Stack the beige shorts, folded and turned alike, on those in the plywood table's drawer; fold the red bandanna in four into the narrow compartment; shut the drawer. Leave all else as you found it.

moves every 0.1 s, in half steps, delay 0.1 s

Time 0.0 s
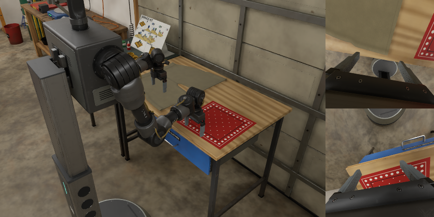C535 R532749556500600500441500581110e479706499 L484736646500600500559500419110e426697601

hold
B500500502
B500500507
B501500515
B501500524
L497500502 B501500532
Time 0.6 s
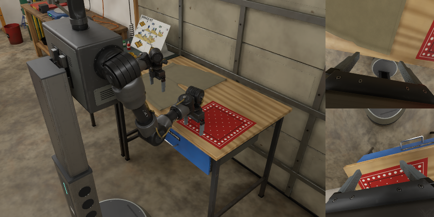C535 R531749560500600500438500578110e480706502 L480735649500600500562500422110e423697602

R498500504 B501500539
B502500545
B502500552
B502500558
L498500501 B502500564
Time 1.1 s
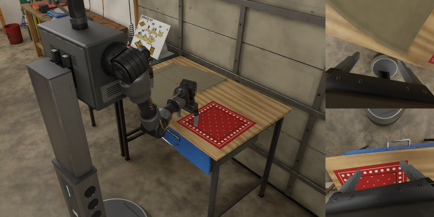C535 R522749582500600500425500567110e482706516 L456736661500600500575500434110e409697605

B503500569
R498498501 B503500574
B503500578
B503500581
L499500498 B503500584
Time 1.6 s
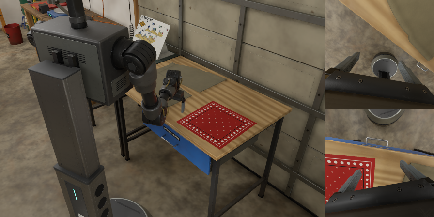C535 R501749612500600500410500544110e480706538 L417736671500600500590500456110e386697603

B503500586
B503500587
B503500589
B503500589
B504500587
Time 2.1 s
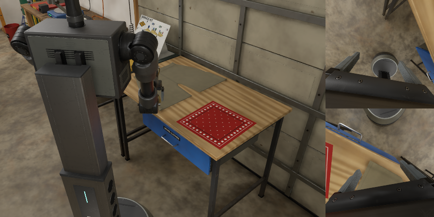C535 R468749638500600500401500514110e471706561 L369736667500600500599500486110e361697594

R499500498 B504500586
B503500583
B503500580
B503500575
B503500571
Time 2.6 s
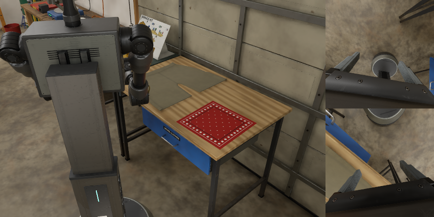C535 R430749652500600500401500485110e456706580 L328736652500600500599500516110e342697579

B502500568
B502500561
B502500555
R503500500 B502500548
B502500543
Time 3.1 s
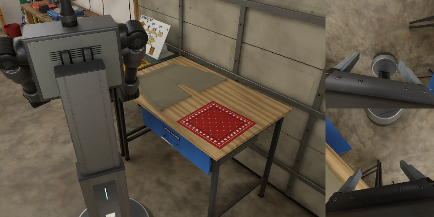C535 R399749655500600500407500462110e442706590 L300736631500600500593500538110e330697565

R503500500 L501500502 B502500535
L502500503 B501500527
B501500519
R503500500 L503498500 B501500512
L503498500
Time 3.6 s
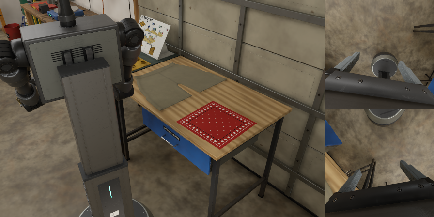C535 R389749655500600500411500455110e436706594 L292736623500600500589500545110e326697558

R503500500 B506500500
B515500499
B525500500
B534500500
B543500500
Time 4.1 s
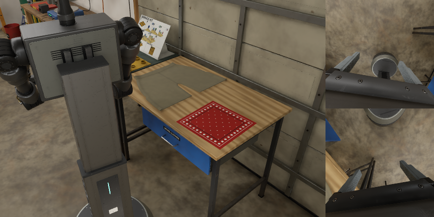C535 R386748663500600500411500455110e432706602 L288735631500600500589500545110e322697567

B550500501
B557500501
B564500500
B568500500
B570500500
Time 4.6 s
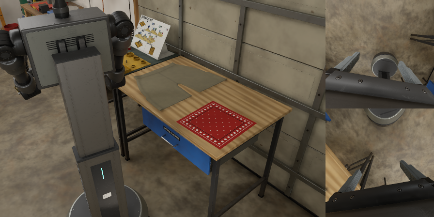C535 R372748690500600500411500455110e418706629 L274735659500600500589500545110e309697594

B572500500
B572500499
B572500499
B569500500
B566500500
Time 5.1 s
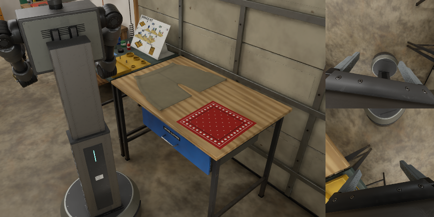C535 R355749724500600500410500455110e402706662 L258736692500600500589500545110e292697627

B560500500
B554500499
B547500500
B538500500
B529500500
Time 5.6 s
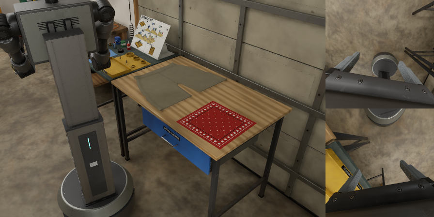C535 R343749749500600500410500455110e390706686 L245736718500600500589500545110e280697651

B521500500
B511500500
B503500497
B500500491
B500500484
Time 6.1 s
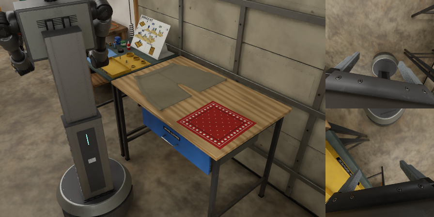C535 R343748752500600500410500457110e388706691 L245735723500600500590500543110e278697657

B501500476
R501502504 L501502504 B501500468
R502502503 B501500460
B502500454
L504498499 B502500447
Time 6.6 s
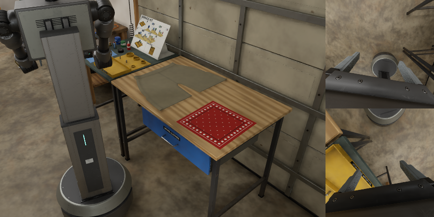C535 R360749754500600500405500469110e396706687 L259736738500600500595500531110e283697667

L503498500 B502500441
B502500435
R503500500 L501500502 B503500431
B503500426
B503500421
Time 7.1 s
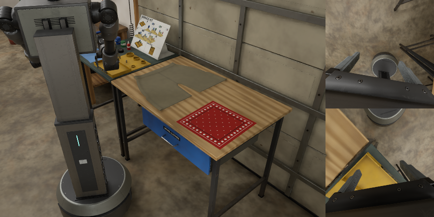C535 R389749752500600500400500491110e410706678 L287736758500600500600500509110e296697685

B503500419
L502498499 B503500415
B503500414
B503500413
B504500413
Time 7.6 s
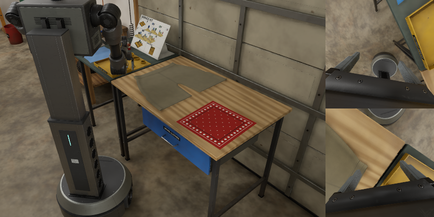C535 R427749737500600500402500521110e424706661 L331736774500600500598500479110e317697702

B504500413
B503500414
B503500414
B503500417
B503500420
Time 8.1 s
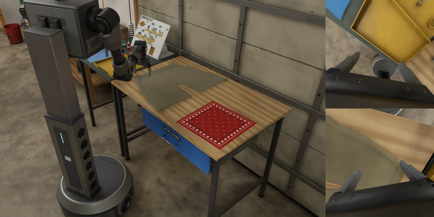C535 R459749712500600500413500550110e433706640 L379736777500600500587500450110e344697712

B503500425
B503500430
B503500435
B502500441
L497500500 B502500447
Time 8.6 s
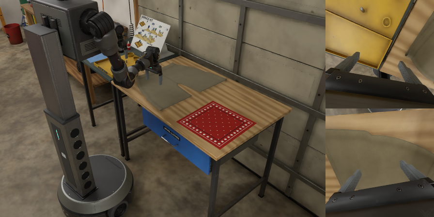C535 R479749684500600500430500571110e435706622 L419736767500600500570500429110e366697714

R498498501 B502500454
B502500461
B501500469
R498500501 L498500501 B501500476
R498500501 B501500484
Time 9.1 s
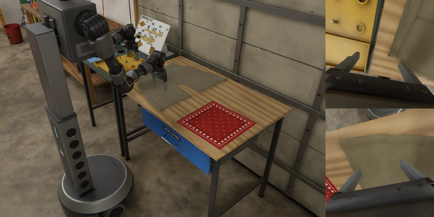C535 R485748670500600500439500579110e434706613 L436736759500600500561500421110e378697713

L497498502
R500500503 L497500502
hold
hold
hold
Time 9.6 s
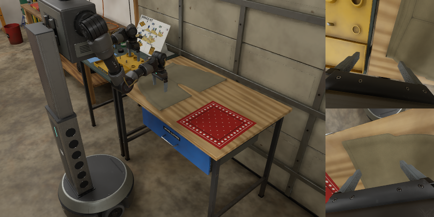C535 R486749669500600500439500579110e434706612 L436736759500600500561500421110e379697713

hold
hold
hold
hold
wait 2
R499496493502496496500 L503500500502500499500
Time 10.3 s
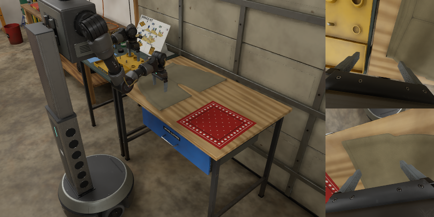C535 R486749669500600500439500579110e434706612 L436736759500600500561500421110e379697713

R500492487504492489494 L507500502502500496500
R498488478508486481500 L511500504505500493500
R498486471510480474490 L514498504507500492500
R497484464513478472500 L515498503508500491500
R499482463513478472495 L518498504507500489500
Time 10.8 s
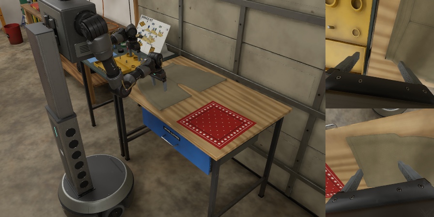C535 R485746664515599507430505572100e430709600 L439736760505600504561500421110e378697713

R500484462513478472500 L518500504507500489500
R499484463512478473496 L518500506507502489500
R499488460511478471500 L518500506507502489500
R499486460513478472496 L517498505507500489500
R499490457513478472500 L517498505508500491500
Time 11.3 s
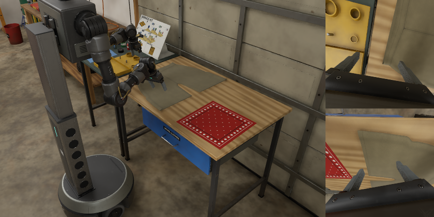C535 R485742655535591522421517559087e428710578 L443736761513599509560500420110e376698714

R498490458513478472495 L518498504508500491500
R498492458509478473500 L517500505507500492500
R496494460503478475496e647410377 L518500504505500491500
R498498456497478477500e638408420 L517500505505500491500
R496502450493478478495e604424454 L515500506505500491500
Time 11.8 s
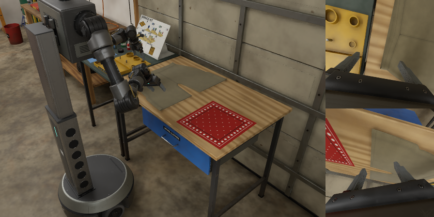C535 R485740645549580534417531545078e453694550 L447735762520597515560500420110e373699716

R495500442489478476500e562448472 L513500507507502489500
R496498440487478474495e521472475 L515498506507502489500
R499498437486478473500e496484470 L515498503508500491500
R501500436486476473495e485486461 L517498505508500491500
R502502435486476473500 L517498505507500489500
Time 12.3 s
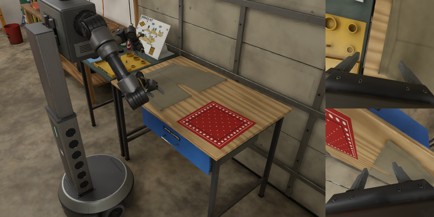C535 R484740631558573537418552525063e460686541 L451735764527594521560500420110e370699719

R502500435488476471495 L517498505507500489500
R501500436488478471500 L517498505505500491500
R498500433486478473495 L518498506508502491500
R500502432487476474500 L518498506507500489500
R500504429487476474495 L518498506507500489500
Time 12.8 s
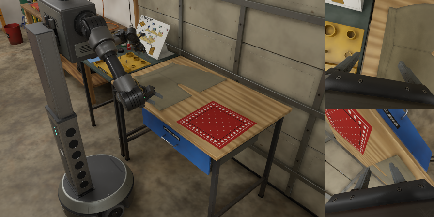C535 R484740615565563542429571503053e457678529 L455735765535590526560500420110e367700723

R500506426487476474500 L518498504507500489500
R497506426487476474495 L517498505508502491500
R501506423488476471500 L517498505508502491500
R501508423488476471497 L517498505505500491500
R499508427489478476500 L515498503505500491500
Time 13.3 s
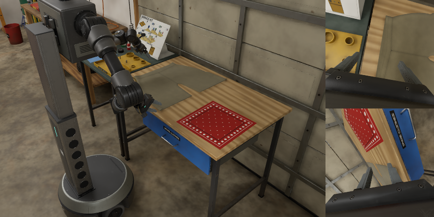C535 R484741597569553549448584483040e456668519 L459734766541586531559500420110e364699727

R498508433488480479500 L514498504505500491500
R500508444491484482500 L511498504505500493500
R501506459493488485500 L508500504503500495500
R500504474497492492500 L506500501
R501502489498496497497
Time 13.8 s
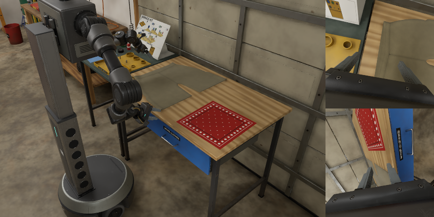C535 R484743585569547555463588471040e455663515 L462734767546582534560500420110e363698729

R499500498500500500497
R500500500500502500497
hold
R500500500500500500500
hold
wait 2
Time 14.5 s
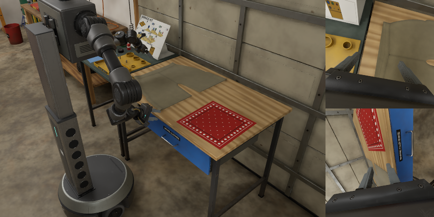C535 R484743585569547555463588471037e455663515 L462734767546582534559500420110e363698729

R498502501e507504505
R498506501e507508505
R500512500e504514502 L500498500e500512503
R502518499e500518500 Le501516502
R500522500e500522500 Le504522499
R500526500e500526500 Le508526494
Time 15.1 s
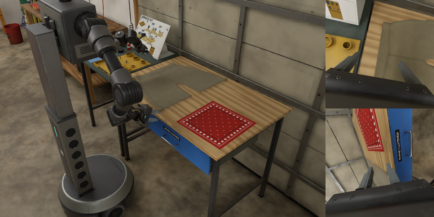C535 R484746585569547555463588471037e456666516 L462734767546582534559500420110e363701729

R500530500e500530500 Le509532493
R500534500e500534500 Le511536491
R500538500e500538500 Le514540489
R500542500e500542500 Le517542486
R500544500e500544500 Le519544485
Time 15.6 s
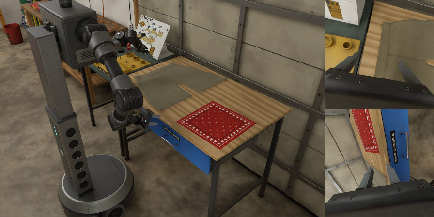C535 R484754585569547555463588471037e456675516 L462734767546582534559500420110e366710727

R500546500e500546500 Le522544485
R500548500e500548500 Le524544486
R500550500e498550501 Le526544485
R500550500e498550501 Le526542485
R500552500e498550501 L500500500500500500500e528540483
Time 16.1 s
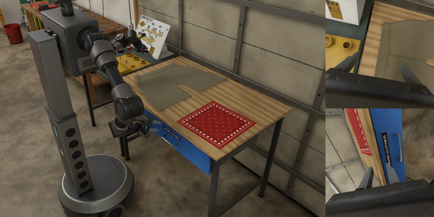C535 R484766585569547555463588471037e456686516 L462734767546582534559500420110e372720723

R498550501e498550501 Le529538485
R498550501e498550501 Le530538486
R500548500e500548500 Le531536488
R500546500e502546499 Le531534488
R500544500e502544499 Le531534488
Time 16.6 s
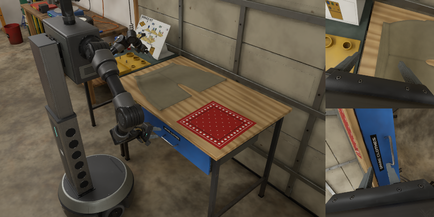C535 R484778585569547555463588471037e455698516 L462734767546582534559500419110e379729719

R500540500e503542498 Le531532491
R499536498e503540498 Le529530492
R499534498e502536499 Le523526494
R500530500e500530500 Le520520497
R501524502e500526500 L500502500e516516498
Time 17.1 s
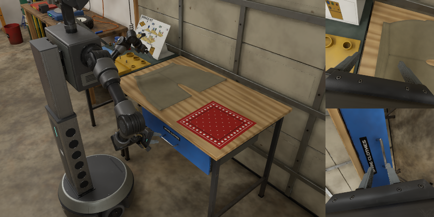C535 R484787585569547555463588471037e456707516 L462734767546582534559500419110e386735717

R498520501e500520500 Le512512499
R500514500e500516500
R500510500
hold
hold
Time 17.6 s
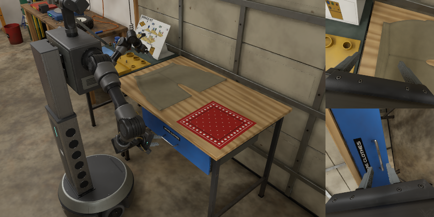C535 R484790585569547555463588471037e456710516 L462734767546582534559500420110e388737717

hold
hold
R517510505
R535522508
R547528514
R548528518
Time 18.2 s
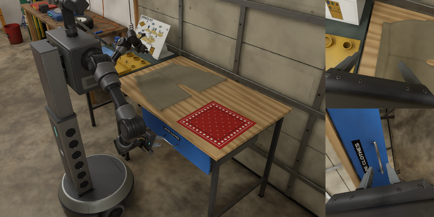C535 R490794587569547555463588471037e457712517 L462734767546582534559500420110e388737717

R543526522
R540526525
R533524525
R525518521
R516510513
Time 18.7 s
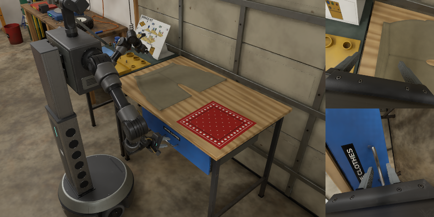C535 R498800592569547555463588471037e459716522 L462734767546582534559500420110e388737717

hold
hold
R499500498500500500463
hold
R500500500
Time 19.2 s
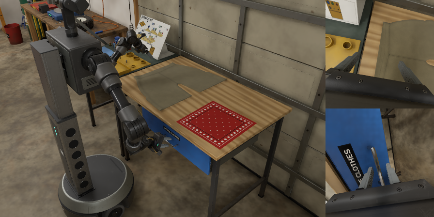C535 R499800592569547555463588471022e459716522 L462734767546582534559500420110e388737717

hold
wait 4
R495502497
R488502491
R476502483
R463502473
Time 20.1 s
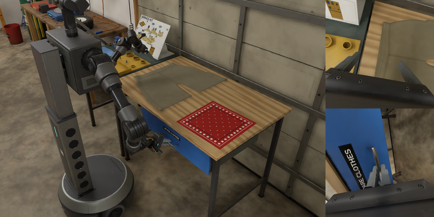C535 R499800592569547555463589471010e459716522 L462734767546582534559500420110e388737717

R452502462
R449502461 L498496497
R454502465
R458502467498500501500
R458502467
